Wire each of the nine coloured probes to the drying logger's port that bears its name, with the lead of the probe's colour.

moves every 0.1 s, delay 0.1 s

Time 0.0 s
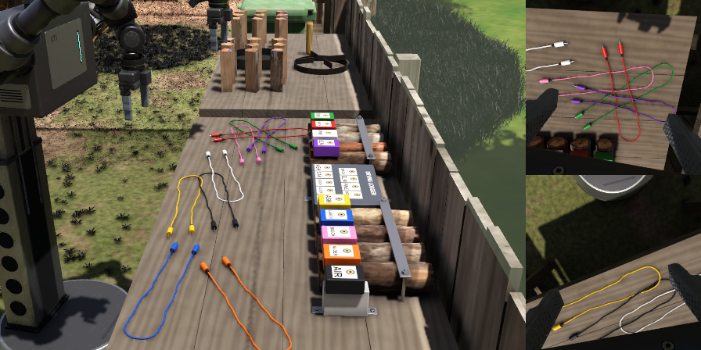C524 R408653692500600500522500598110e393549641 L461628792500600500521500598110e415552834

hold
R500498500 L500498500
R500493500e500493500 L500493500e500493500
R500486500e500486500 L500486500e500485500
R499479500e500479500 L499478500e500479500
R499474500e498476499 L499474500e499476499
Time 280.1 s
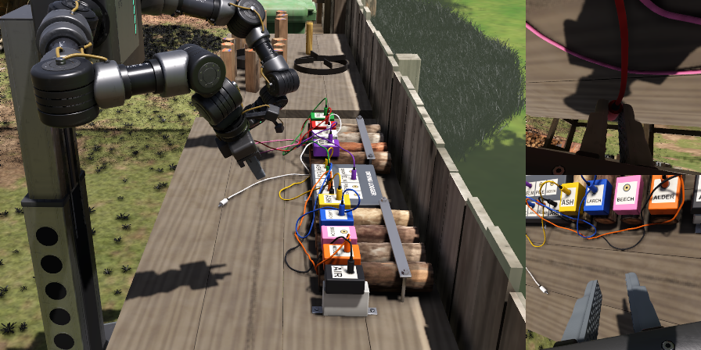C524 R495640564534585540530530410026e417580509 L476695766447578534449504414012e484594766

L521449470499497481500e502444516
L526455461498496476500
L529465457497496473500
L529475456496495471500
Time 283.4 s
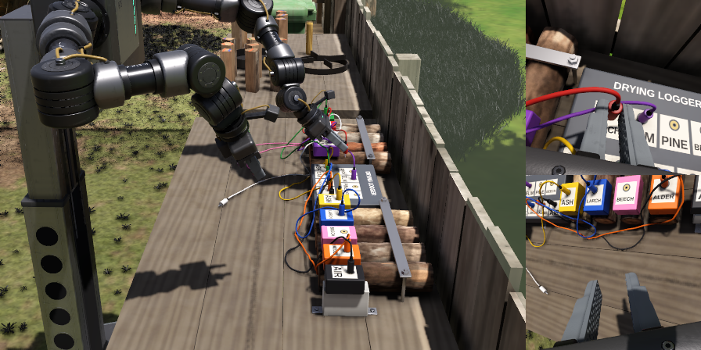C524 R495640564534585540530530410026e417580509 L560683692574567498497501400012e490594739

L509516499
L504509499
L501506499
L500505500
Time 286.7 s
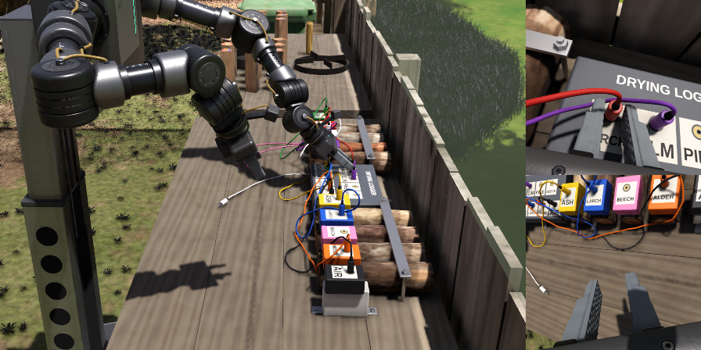C524 R495640564534585540530530410026e417580509 L563694691574567497496500400026e488604735

hold
hold
L498498500
L495495501
L490490501
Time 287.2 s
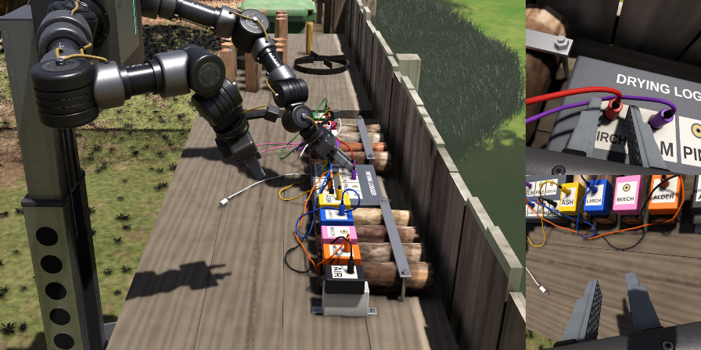C524 R495640564534585540530530410026e417580509 L562693691574567497497500400026e488603736

L486485501
L482478500500500501500
L479469501499499501500
L476458500495497504500e503473524
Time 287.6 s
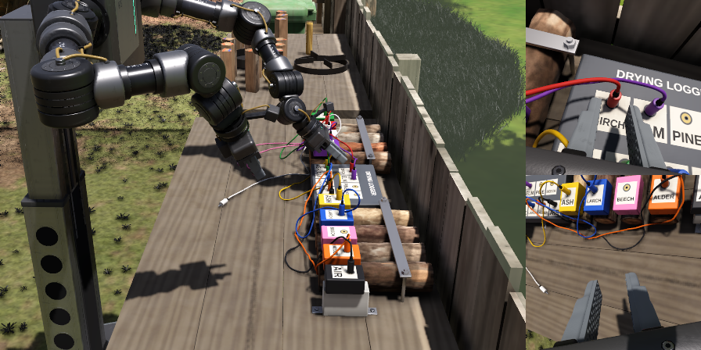C524 R495640564534585540530530410026e417580509 L555685692574567497497499400026e489596743

L472451499490494509500e502470528
L464454496486491514500e500475525
L453467492483489517500e498484518
L448484489482486519500e499493513
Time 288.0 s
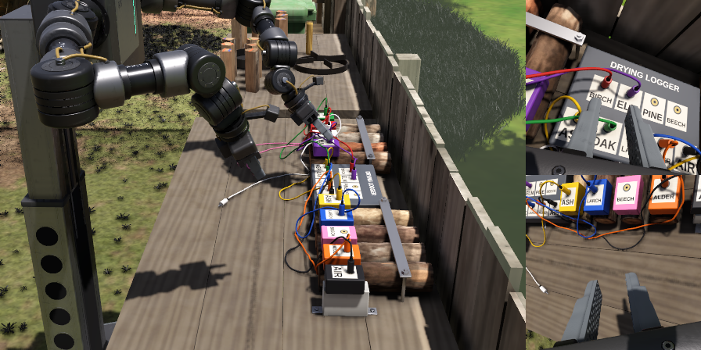C524 R495640564534585540530530410026e417580509 L541668690563577492509482402026e489586753

L450498489483485521500
L454504489484484522500
L457507490485483523500
L458506490486483523500
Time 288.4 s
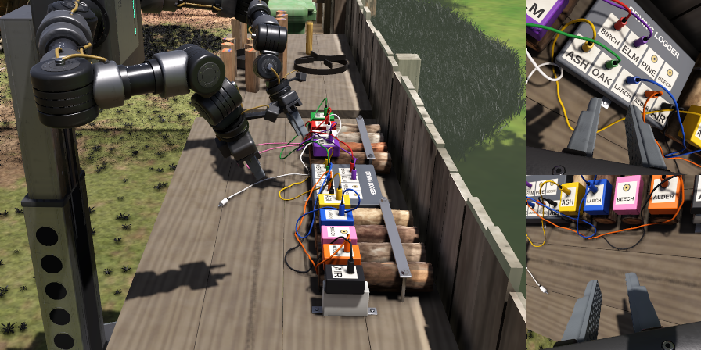C524 R495640564534585540530530410026e417580509 L522668686541590484537467413026e488588756

L459506490488483523500
L457506490489482524500
L456507489491482524500
L453509488492482524500e497513501
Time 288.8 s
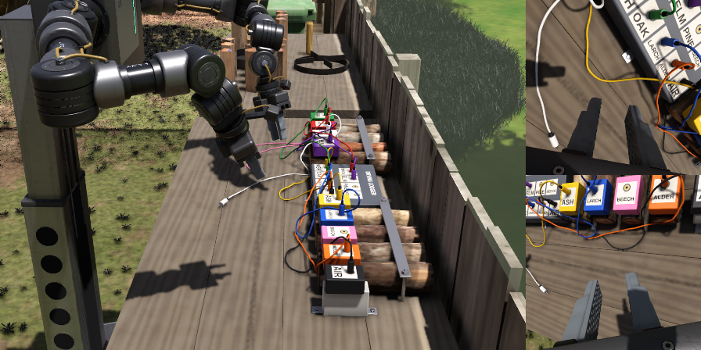C524 R495640564534585540530530410026e417580509 L505670682516596476567471432026e487593757

L448512487494482524500e497516498
L445519487496483523500
L445528486497485521500
L453530488498489516500
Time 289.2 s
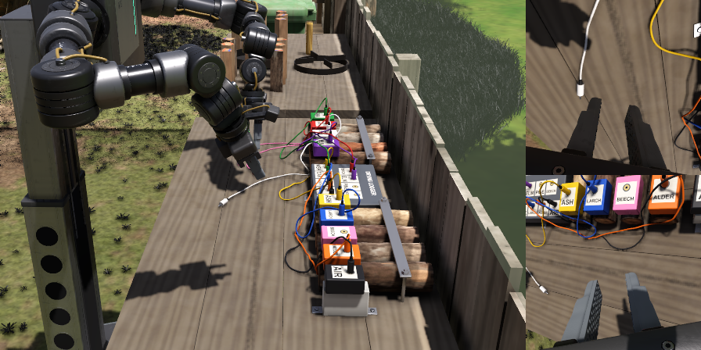C524 R495640564534585540530530410026e417580509 L484678676493595471587492452026e485602756

L466527492499493510500
L482517496500497505500
L493508499
L499502500
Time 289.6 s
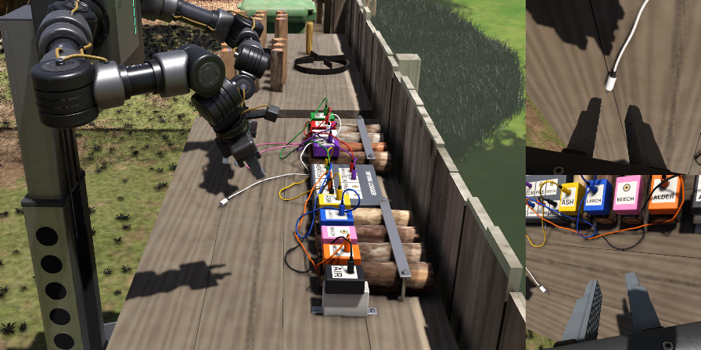C524 R495640564534585540530530410026e417580509 L474685674485594469590500457026e483610755

hold
hold
L499506498498500501500
L498512495495500503500
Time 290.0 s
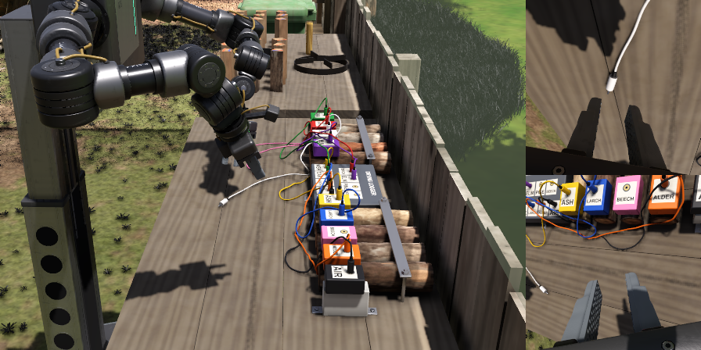C524 R495640564534585540530530410026e417580509 L474686673485594469590500457026e482610755

L496520493489501505500
L495525491484502507500
L494530490480502509500
L494532488480502509500
